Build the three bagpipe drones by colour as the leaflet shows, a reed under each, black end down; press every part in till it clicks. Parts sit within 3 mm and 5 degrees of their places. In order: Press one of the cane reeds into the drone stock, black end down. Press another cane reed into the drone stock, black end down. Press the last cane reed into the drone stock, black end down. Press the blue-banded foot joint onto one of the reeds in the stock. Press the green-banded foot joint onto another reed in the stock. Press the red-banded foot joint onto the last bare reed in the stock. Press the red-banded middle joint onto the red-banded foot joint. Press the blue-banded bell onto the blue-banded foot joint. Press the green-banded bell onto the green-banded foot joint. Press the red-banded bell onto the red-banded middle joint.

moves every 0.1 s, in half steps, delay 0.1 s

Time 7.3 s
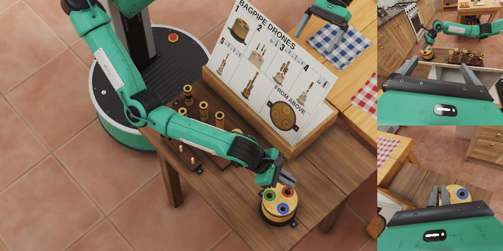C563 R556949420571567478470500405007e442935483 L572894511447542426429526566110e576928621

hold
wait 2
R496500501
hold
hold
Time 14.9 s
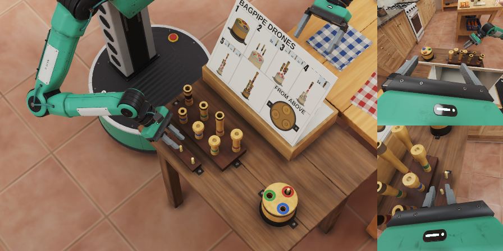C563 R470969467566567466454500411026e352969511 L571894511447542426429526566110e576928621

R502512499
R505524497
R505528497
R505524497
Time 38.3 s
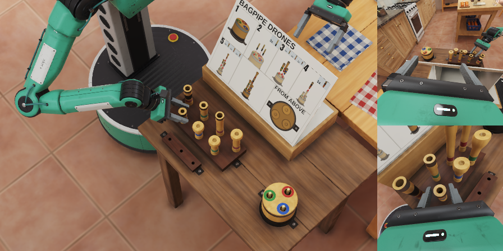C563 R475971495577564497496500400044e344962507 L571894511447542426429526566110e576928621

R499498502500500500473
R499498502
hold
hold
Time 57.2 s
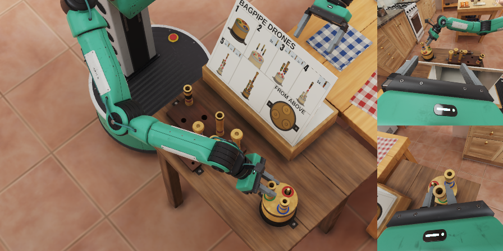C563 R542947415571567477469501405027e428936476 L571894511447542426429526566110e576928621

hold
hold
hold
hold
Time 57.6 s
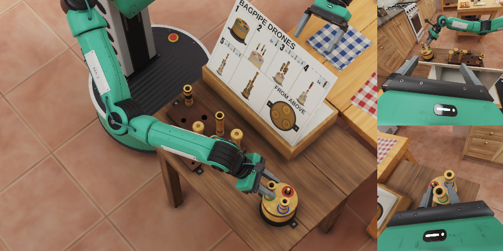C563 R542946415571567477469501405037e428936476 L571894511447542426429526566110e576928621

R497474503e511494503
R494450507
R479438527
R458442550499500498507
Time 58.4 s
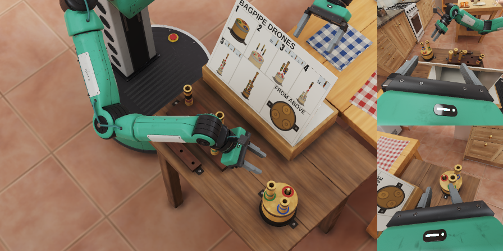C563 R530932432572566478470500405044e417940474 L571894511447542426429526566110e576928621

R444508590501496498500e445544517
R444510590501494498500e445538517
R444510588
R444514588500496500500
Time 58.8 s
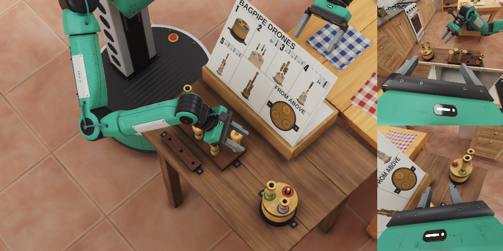C563 R517934454574565480473500404044e401950478 L571894511447542426429526566110e576928621

R446518588500496500500
R448522589501496498500
R454528582501496498500
R464534571500496500500
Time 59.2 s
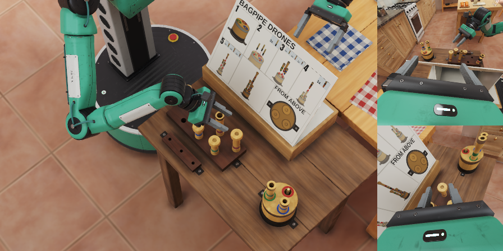C563 R506939473575564481476500403044e389956482 L571894511447542426429526566110e576928621

R478540554
R488540534
R495532517500498500500
R500520508
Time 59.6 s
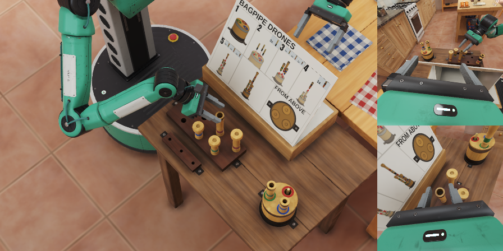C563 R503946481575564482477500403044e384960486 L571894511447542426429526566110e576928621

R501510502
hold
hold
hold
R502510501e505510510
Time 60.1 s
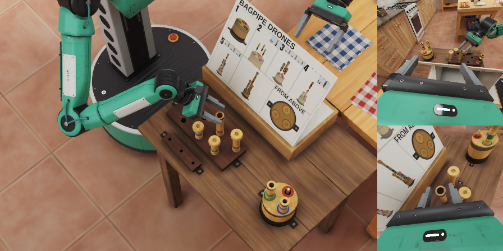C563 R503949481575564483478500403044e383961487 L571894511447542426429526566110e576928621

R506522500
R508526500502500499500
R506526500
R504520501
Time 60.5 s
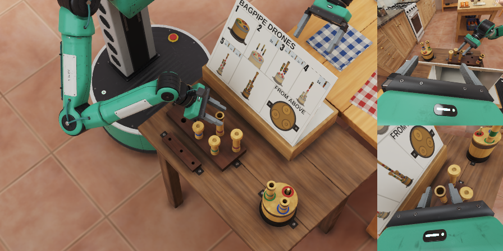C563 R505952481575564483478501403044e383963490 L571894511447542426429526566110e576928621

R504512501
hold
hold
R498498501500500500460
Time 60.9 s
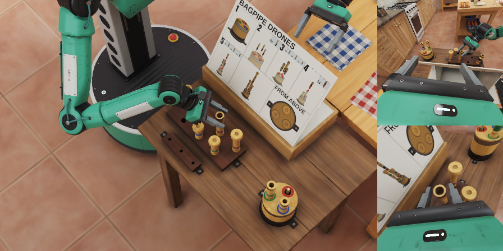C563 R506956481575564484478501402044e383965491 L571894511447542426429526566110e576928621

R498498501500500500460
R498498501500500500460
R499498502500500500490
R499498502500500500490
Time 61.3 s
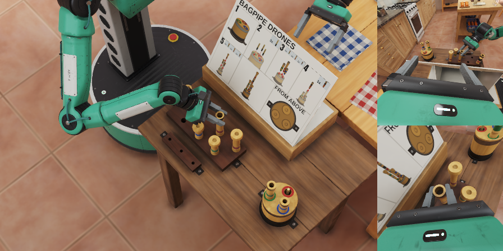C563 R506956481575564484478501402027e382965491 L571894511447542426429526566110e576928621

R498498499500500500490
hold
hold
R499498502
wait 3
R498478501
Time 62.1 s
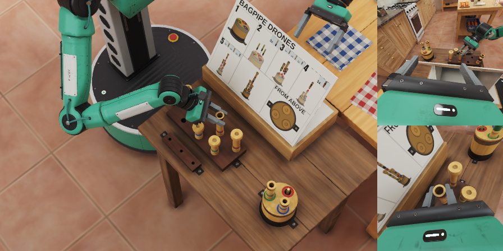C563 R506956481575564484478501402027e383964491 L571894511447542426429526566110e576928621

R498454501
R500434500
R502422501
R506410493
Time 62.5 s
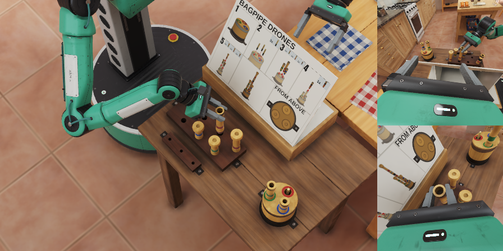C563 R506943481575564484478501402027e388960486 L571894511447542426429526566110e576928621

R510400486
R520400477500502500500
R529406465
R540422451498502499500
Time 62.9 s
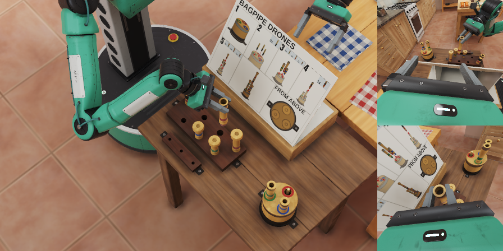C563 R509925476575564483477501403027e398952479 L571894511447542426429526566110e576928621

R548438437
R557460427501504498500e560464489
R563478423e558472494
R565496422498504499500e551474497
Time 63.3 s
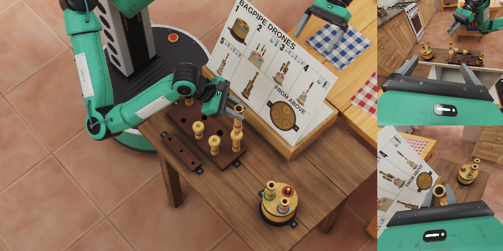C563 R523913460575564482475502403027e414940474 L571894511447542426429526566110e576928621

R563506421498504499500e548476500
R562510418498504499500e549474502
R563512421498504499500
R565514422499504498500
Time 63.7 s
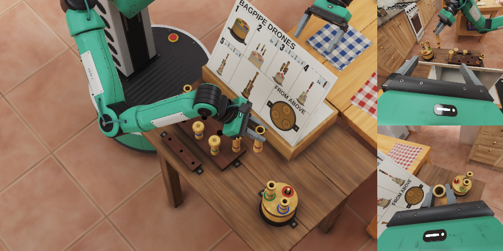C563 R536914444574564480473501404027e422936473 L571894511447542426429526566110e576928621

R563516421499504498500
R558518424498504499500
R554518433498504499500
R543520446500504500500
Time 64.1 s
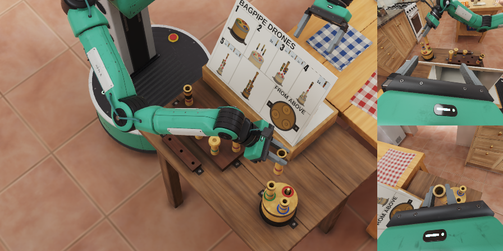C563 R551918425574564478470501405027e436925475 L571894511447542426429526566110e576928621

R531522459
R516520475498502499500
R506516487
R499510496
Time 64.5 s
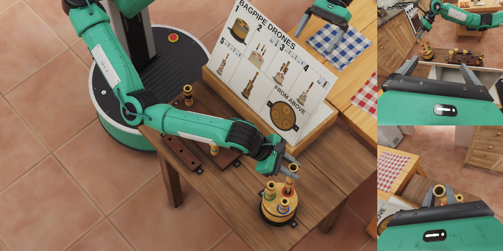C563 R556922419573564476469501405027e441921476 L572894511447542426429526566110e576928621

hold
hold
R498498501
R498500501
R498506501
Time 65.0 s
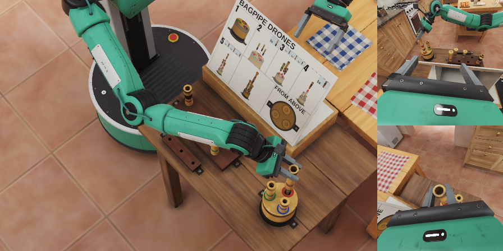C563 R557923418573564476469500405027e441921476 L571894511447542426429526566110e576928621

R496516501502500499500
R496522501
R498526499e505514510
R498528501e507516511
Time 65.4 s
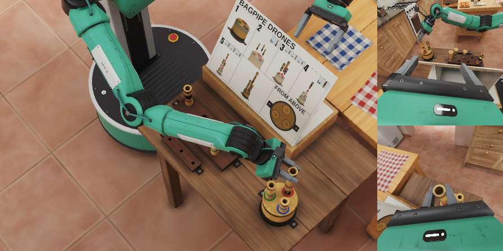C563 R556928418574564477469502405027e441924477 L571894511447542426429526566110e576928621

R497530503
R497528503
R498530501
R498530499501502502500
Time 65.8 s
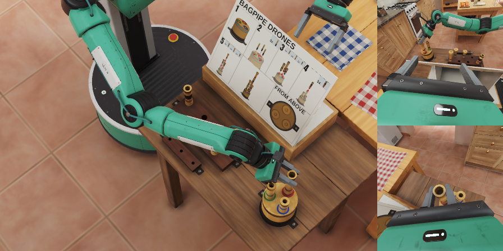C563 R556935418574564477469502405027e440928478 L571894511447542426429526566110e576928621

R498526499
R498530501503500505500
R498538499
R499544498504500507500
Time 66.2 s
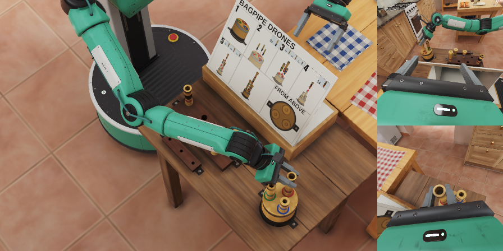C563 R556936418573564476468501405026e441928478 L571894512447542426429526565110e576928621

R499546498506500508500
R497548497
hold
hold
R498528499503500505500
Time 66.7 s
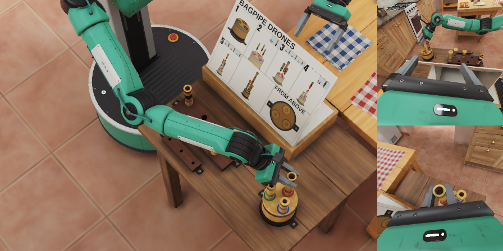C563 R556936418573564476469501405026e441928479 L571894512447542426429526565110e575928621

R498512499501500502500
R498500501502500501500
R498494501501500498500
R498492501
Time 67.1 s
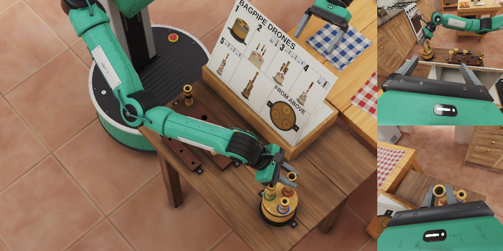C563 R556936418573564477469501405026e440928478 L572894511447542426429526566110e576928621

hold
hold
hold
R498492501501502498510
hold
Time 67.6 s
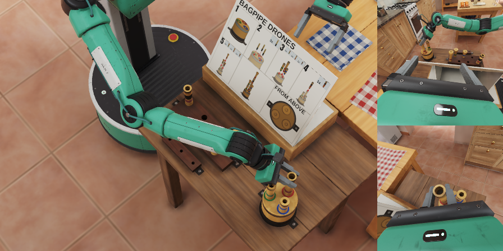C563 R556936418573564476469501405026e440928478 L571894511447542426429526566110e576928621

hold
hold
hold
hold
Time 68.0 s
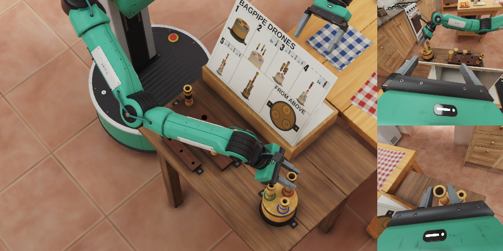C563 R556935418574563476468501405036e440928478 L571894511447542426429526566110e576928621

hold
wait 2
R496498501
hold
hold
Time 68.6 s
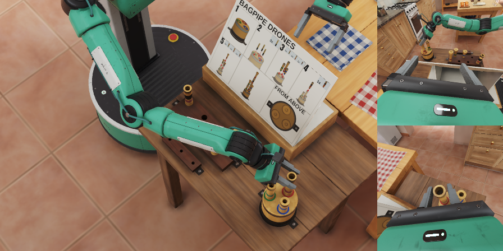C563 R556936418574563476468501405036e440928478 L571894511447542426429526566110e576928621

hold
R493474504
R483452509500498500500
R454456528500496500500e468514488
R426476551499492502507e438544490
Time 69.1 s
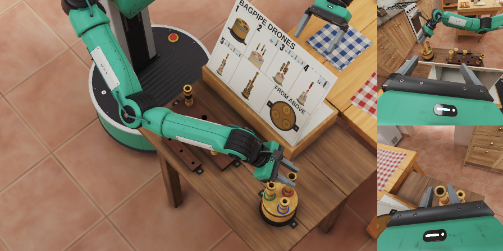C563 R555931419574563476468501405036e439927477 L572894511447542426429526566110e576928621

R413492566499488502500
R417500575502486501500
R423510583501484502500
R427514584499484502500
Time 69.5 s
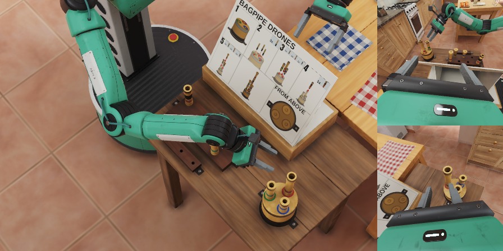C563 R538928432575564482476501403043e422938474 L571894511447542426429526566110e576928621

R428516585499482502500e433542509
R428518587501482502500e436540512
R429520589501482502500e433532513
R430520587501482502500e433528513
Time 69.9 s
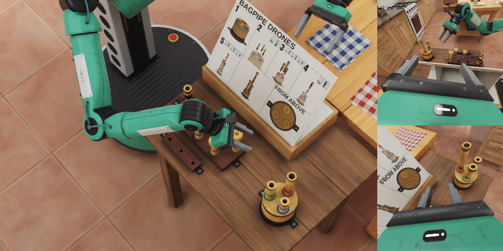C563 R522932451575565491488500401043e406947476 L571894511447542426429526566110e576928621

R428518587501482502500
R430520587501482502500
R429520589501482502500
R429520589501482502500
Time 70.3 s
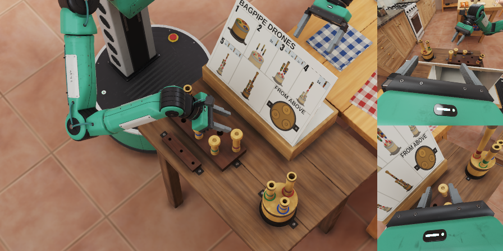C563 R507936470575566500501500400043e390952479 L571894511447542426429526566110e576928621

R430518587499482502500
R430520587499482502500e437512523
R430524587501482502500e436512527
R432528586501482502500
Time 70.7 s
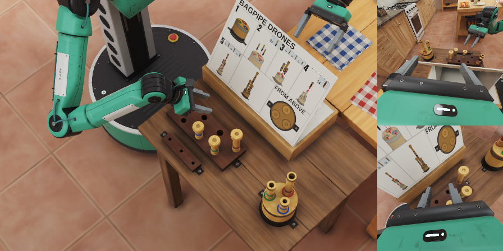C563 R490941491573568511515500401043e371955484 L571894511447542426429526566110e576928621

R440534582501484502500
R450540575501486502500
R466544559499488502500
R480544540499492502500
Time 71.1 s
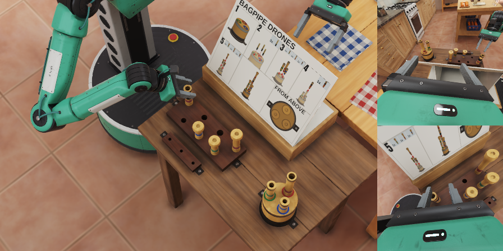C563 R479948507570569519525500403043e360956489 L571894511447542426429526566110e576928621

R493536523
R500522513
R501510504500498500500
hold
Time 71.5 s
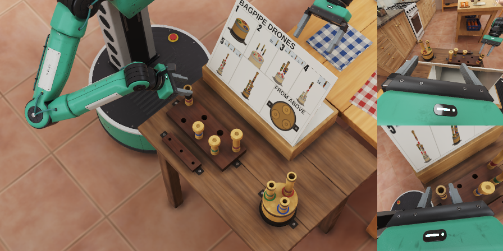C563 R477956513569569521529500404043e355958494 L571894511447542426429526566110e576928621

hold
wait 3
R501500502
hold
hold
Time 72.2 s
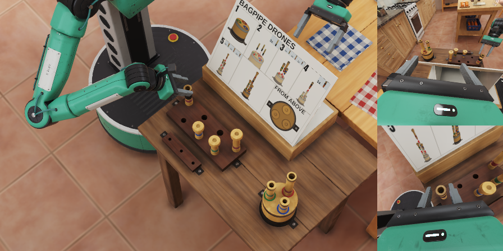C563 R477956513569569522530500404043e356958494 L571894511447542426429526566110e576928621

hold
R502510501
R506522502
R507528504
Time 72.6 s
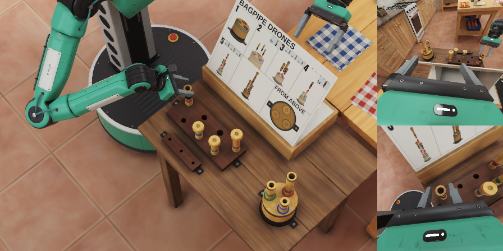C563 R477958513569570522530500404043e356958494 L571894511447542426429526566110e576928621

R507526504
R503520503
R502514501
hold
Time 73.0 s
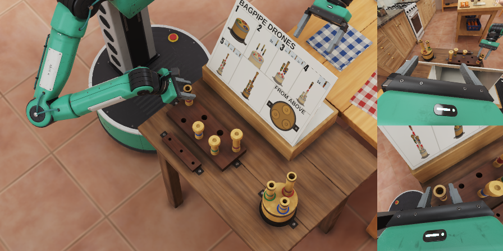C563 R479963513569569522530500404043e355960496 L571894511447542426429526566110e576928621

R499500502
R499498502500500500460
R499498502500500500460
R499498502500500500460
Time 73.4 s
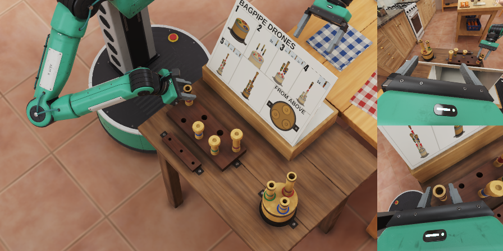C563 R479964513569569522530500404033e355961497 L571894511447542426429526566110e576928621

R498500501500500500473
hold
hold
hold
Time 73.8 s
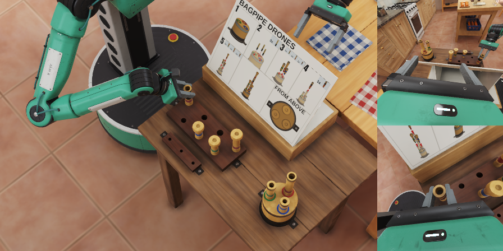C563 R479964513569569521530500404026e355961497 L571894511447542426429526566110e576928621

R499500502
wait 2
R499478502
R499456502
R501438496500502500500
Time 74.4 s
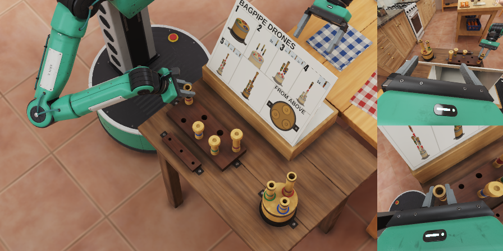C563 R479961513569569522529501404026e356961496 L571894511447542426429526566110e576928621

R507428492
R519418479500504500500
R532416462500506500500
R545424449500508500500e581482460
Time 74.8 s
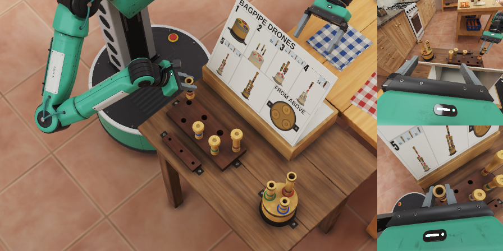C563 R482945509569570520527501404026e365957488 L571894511447542426429526566110e576928621

R552434438500510500500e579482465
R556446433501510498500e572478467
R557452429499512498500e569478473
R560458426498512499500
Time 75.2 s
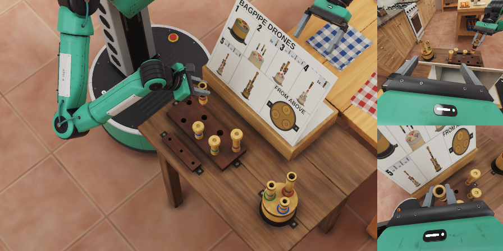C563 R494932495570569515520501402026e381952480 L571894511447542426429526566110e576928621

R562464427498512499500
R562466427500514500500
R562466425500514500500
R560468424498514499500
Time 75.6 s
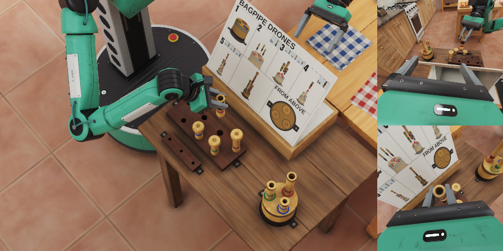C563 R508924478571570508510501401026e396946475 L571894511447542426429526566110e576928621

R560466424499514498500e564470490
R562466425499512498500e567468493
R563468423498512499500e565462492
R560468424498514499500e563458492
